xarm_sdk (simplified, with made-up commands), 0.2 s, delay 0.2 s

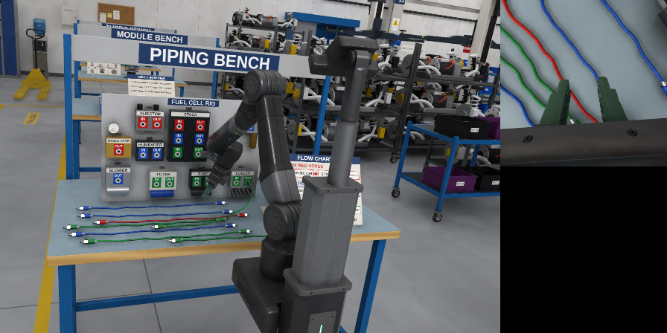R 558 126 104, 27 31 -91, 85 -52 7, 30. Base. Camera -1044 588 753, 89 -35 -30, -34 -94 11
arm.set_servo_cartesian([558.0, 125.8, 104.2, 175.5, -23.8, 60.1])
arm.set_gripper_position(234)
base.move(0.0, 0.0, 0.0)

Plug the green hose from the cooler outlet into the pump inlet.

arm.set_servo_cartesian([519.3, 194.0, 95.7, 177.7, -24.4, 76.7])
